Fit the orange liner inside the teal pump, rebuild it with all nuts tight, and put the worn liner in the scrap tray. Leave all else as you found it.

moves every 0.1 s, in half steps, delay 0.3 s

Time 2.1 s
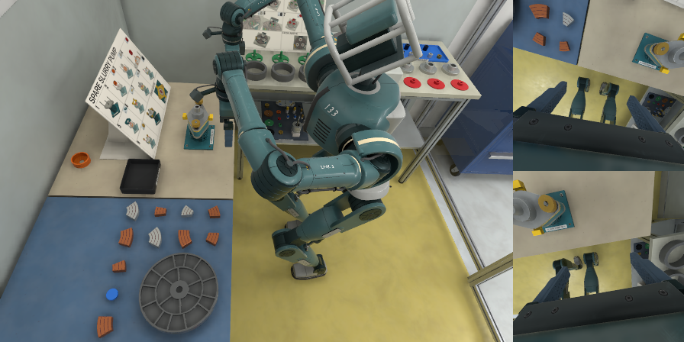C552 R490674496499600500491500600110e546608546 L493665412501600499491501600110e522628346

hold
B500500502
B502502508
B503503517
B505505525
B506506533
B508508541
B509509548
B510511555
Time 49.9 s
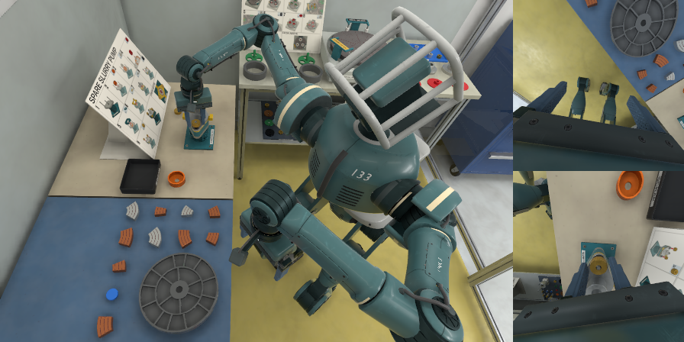C552 R463690446500600500405500469038e517632498 L518665317501600500439501579110e578628277

hold
R500500500500492500500
R500500500500450500500e498514503
R500500500500404500500
R500500500500384500500
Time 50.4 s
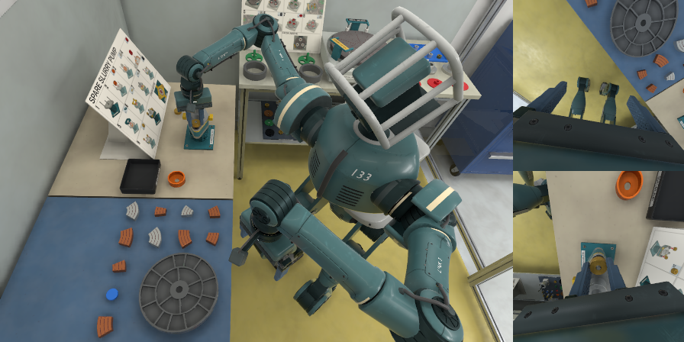C552 R463690446500600500405500469028e517632498 L518665317501600500439501579110e578628277

R500500500500380500500
R500500500500378500500
R500500500500380500500e497520505
R500500500500382500500
R500500500501380498500
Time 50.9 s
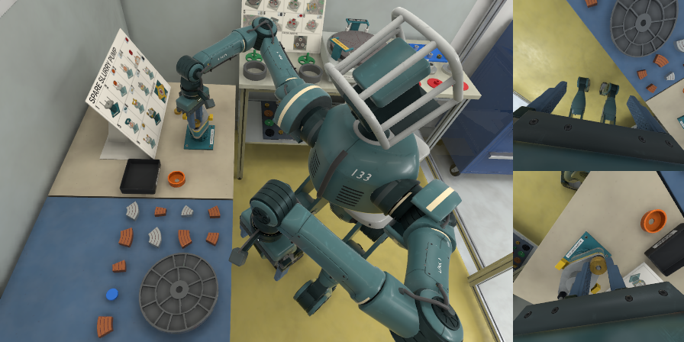C552 R463690446500600500458500409028e516635499 L518665317501600500439501579110e578628277

R502500501501380498500
R500500500498380499500
R500500500498380499500
R500498500498378499500e498516503
R499498502499380497500
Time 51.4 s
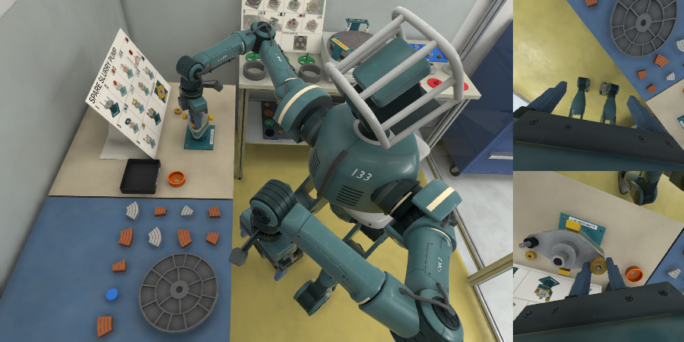C552 R463690446500600500563500422028e515638499 L518665317501600500439501579110e578628277

R499498502501380498500
R499498502500382500500
R499498502500380500500
R499498502500380500500
R499498502501380498500e494510498
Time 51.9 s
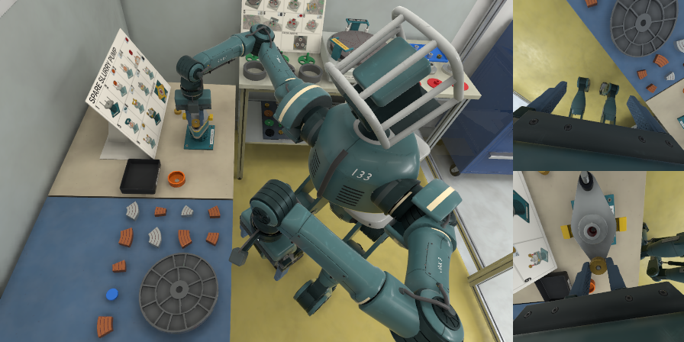C552 R463690446500600500597500524028e515641500 L518665317501600500439501579110e578628277

R499498502501380498500
R499498502500382500500
R499498502500380500500
R499498502500388500500e496512499
R499498502500430500500
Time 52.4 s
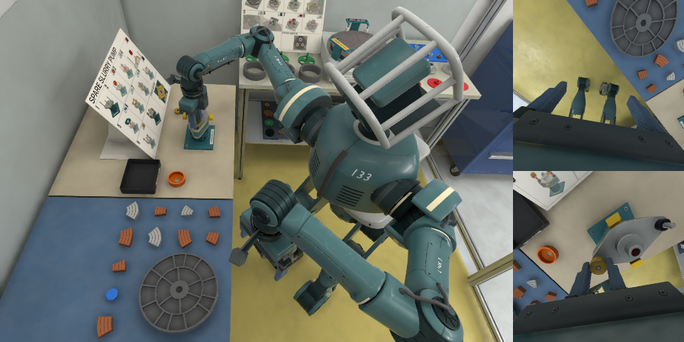C552 R463690446500600500521500598028e515642500 L518665317501600500439501579110e578628277

R500498500500474500500
hold
hold
R500498500500500500510
hold
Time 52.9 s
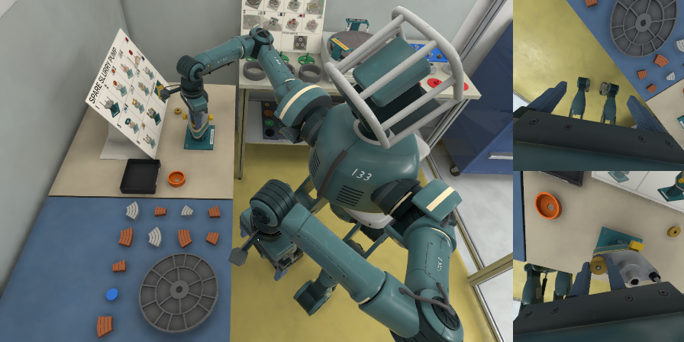C552 R463690446500600500447500585028e514644500 L518665317501600500439501579110e578628277

R500500500
hold
R500500500500528500500
R500500500500576500500
R500500500500608500500
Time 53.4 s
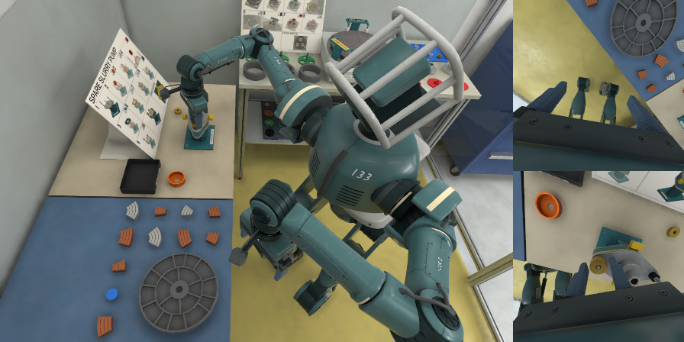C552 R463690446499600500447500585038e514644500 L518665317501600500439501579110e578628277

R500500500500618500500
R500500500500618500500
R500500500500618500500
R500500500500620500500e500500500
R500500500500620500500
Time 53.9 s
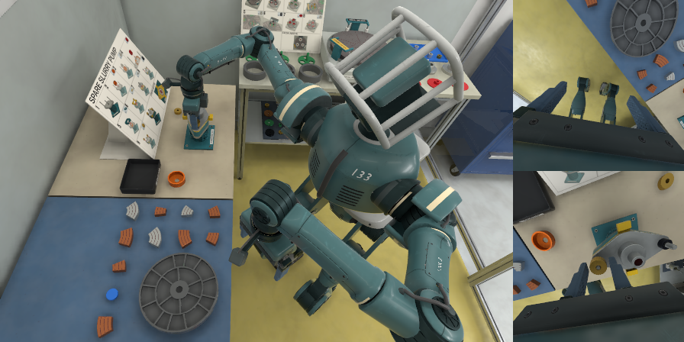C552 R463690446500600500515500599038e514642500 L518665317501600500439501579110e578628277

R500500500500618500500
R500500500500620500500
R500500500500622500500
R500500500502620501500
R500500500502620501500e500498500
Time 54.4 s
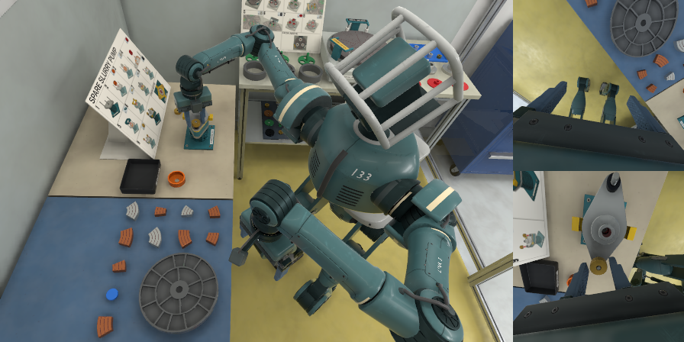C552 R463690446500600500595500530038e515641500 L518665317501600500439501579110e578628277

R500500500500620500500
R500500500500620500500
R500500500502620501500
R501500498502622501500
R500502500500620500500
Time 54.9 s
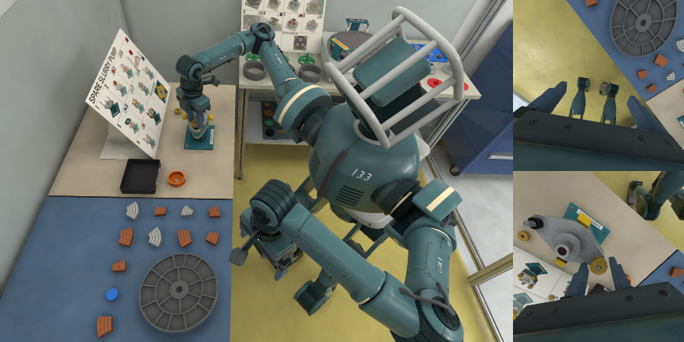C552 R463690446500600500568500427038e515639499 L518665317501600500439501579110e578628277

R500500500500620500500e503494499
R500500500500620500500
R500500500500592500462
R500500500502544501500
R500500500500512500500
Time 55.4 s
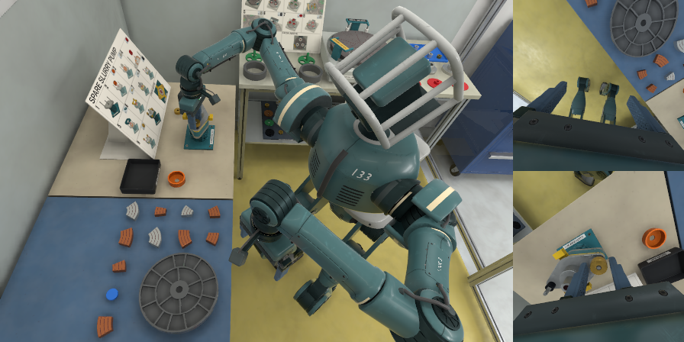C552 R463690446500600500463500407038e516636499 L518665317501600500439501579110e578628277

hold
hold
hold
R500500500500472500500
R500500500500424500500
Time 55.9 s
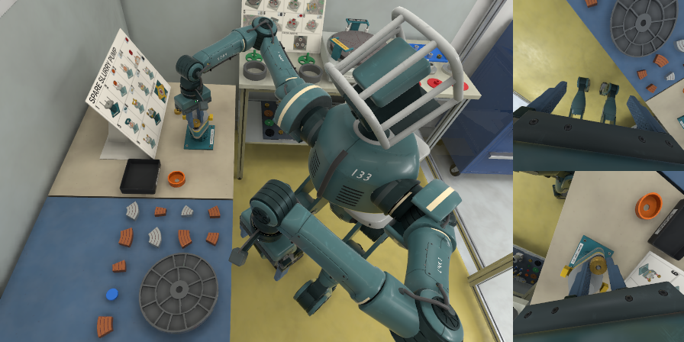C552 R463690446500600500428500431029e516634498 L518665317501600500439501579110e578628277

R500500500500392500500
R500500500500382500500
R500500500500380500500e498514503
R500500500500380500500
R500500500498382499500
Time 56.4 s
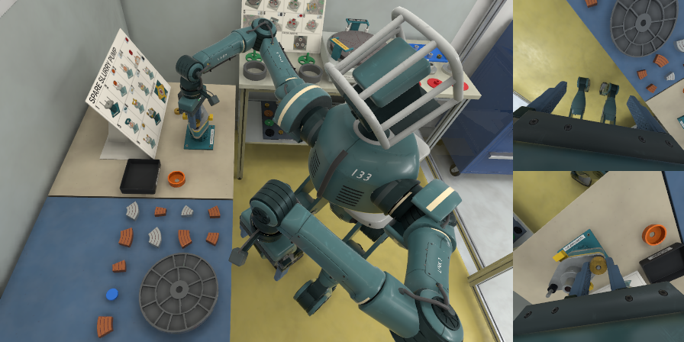C552 R463690446500600500479500402029e516635499 L518665317501600500439501579110e578628277

R500500500498380499500
R500500500498380499500e499516504
R500500500498378499500
R500500500498380499500
R499500502499380497500
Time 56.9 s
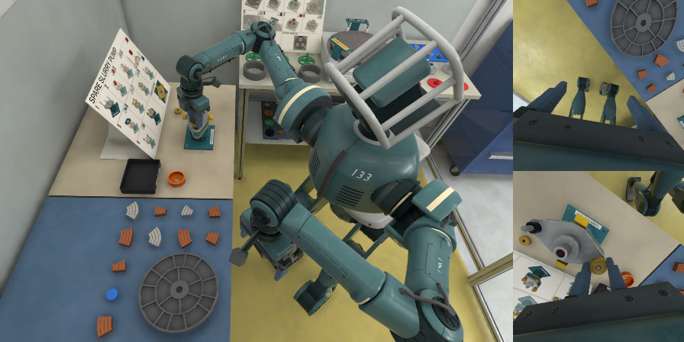C552 R463690446500600500579500438029e515638499 L518665317501600500439501579110e578628277

R499498502501380498500
R499498502500380500500
R499498502500380500500e497512501
R499498502501380498500
R499498502501380498500
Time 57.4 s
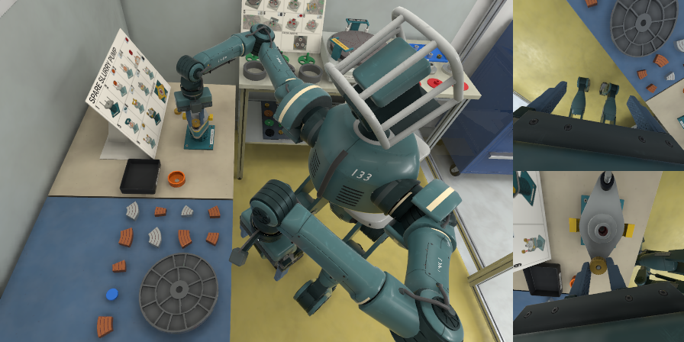C552 R463690446500600500589500545029e515641500 L518665317501600500439501579110e578628277

R499498502500380500500
R499498502500380500500
R497498501501380498500
R498498499500406500500e494510498
R498498499500454500500
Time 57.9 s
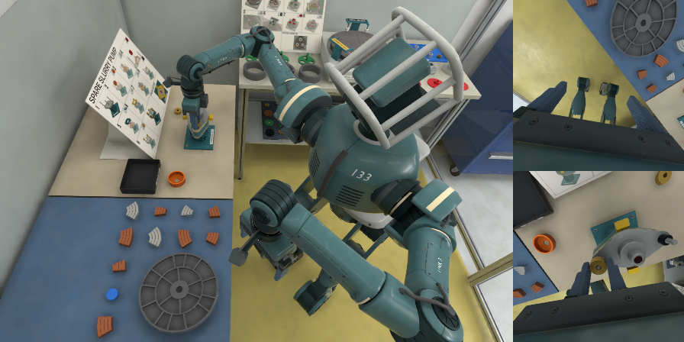C552 R463690446500600500498500600029e515642500 L518665317501600500439501579110e578628277

hold
hold
R498498499500500500510
R498498499500500500509
hold
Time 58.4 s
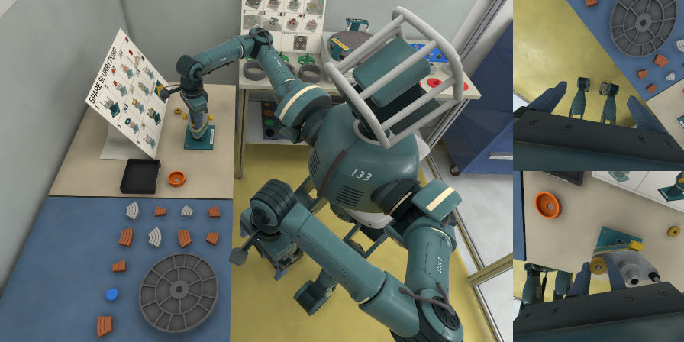C552 R463690446500600500447500585029e514644500 L518665317501600500439501579110e578628277

hold
R502502501500508500500
R500502500500550500500
R500500500500596500500
R500500500500616500500
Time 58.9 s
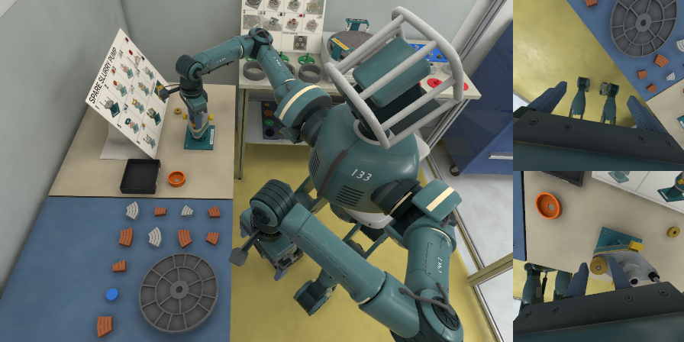C552 R463690446500600500448500585038e514644500 L518665317501600500439501579110e578628277

R500500500502620501500e502496501
R500500500502620501500
R500500500500620500500
R502500501500620500500
R500500500499620502500e503496499
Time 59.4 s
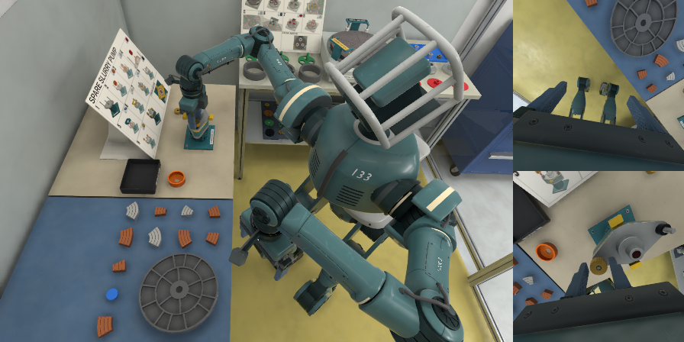C552 R463690446500600500536500593038e514643500 L518665317501600500439501579110e578628277

R500500500499620502500
R500500500500620500500
R500500500501620498500
R500500500502620501500
R500500500502620501500e501492498
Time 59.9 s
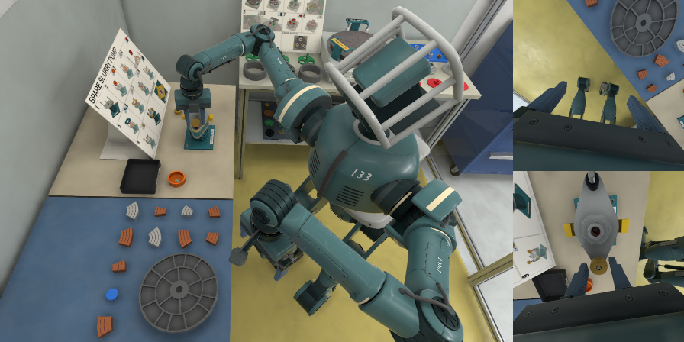C552 R463690446500600500600500508038e515641500 L518665317501600500439501579110e578628277

R500500500500620500500
R500500500500620500500
R500500500500620500500e503494499
R500500500502620501500
R500500500502620501500
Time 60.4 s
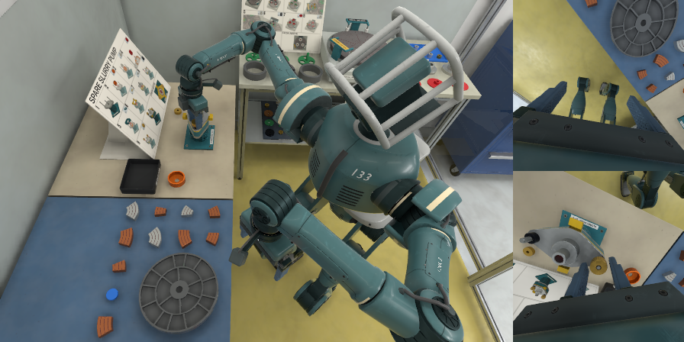C552 R463690446500600500550500413038e515638499 L518665317501600500439501579110e578628277

R500500500500618500500
R500500500500612500462
R500500500500570500500e502498501
hold
hold
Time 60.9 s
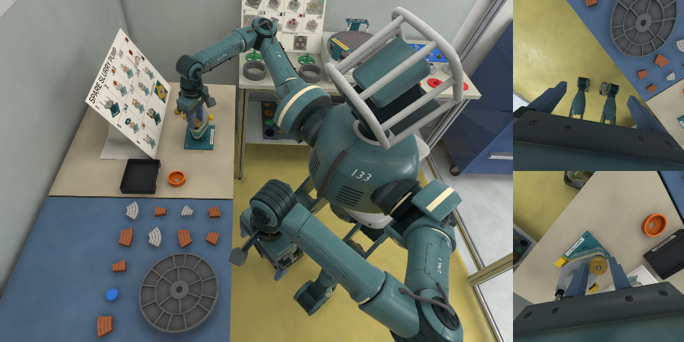C552 R463690446500600500444500417038e516635499 L518665317501600500439501579110e578628277

R500500500500492500500
R500500500500450500500
R500498500500406500500
R500498500500384500500
R500498500500380500500
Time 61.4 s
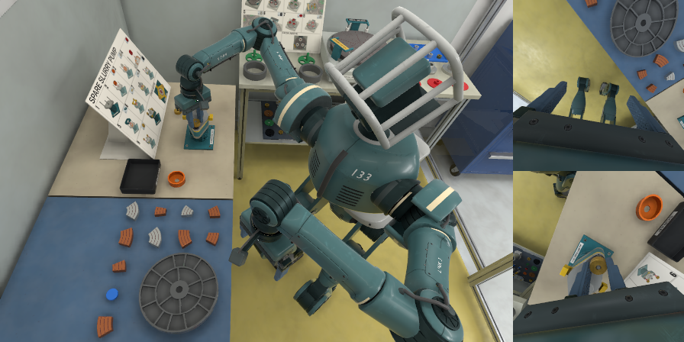C552 R463690446500600500433500426028e516635499 L518665317501600500439501579110e578628277

R500498500500380500500e498516503
R500498500500380500500
R500496500498380499500
R500496500498380499500
R500496500500380500500
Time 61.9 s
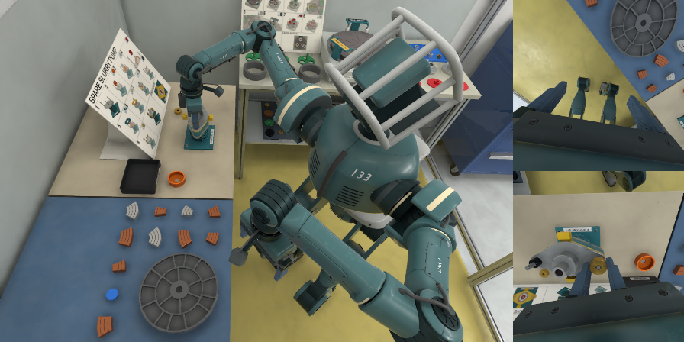C552 R463690446500600500534500406028e515637499 L518665317501600500439501579110e578628277

R500496500500380500500
R500496500498380499500e496516502
R500496500498380499500
R499494502500378500500
R499494502500380500500
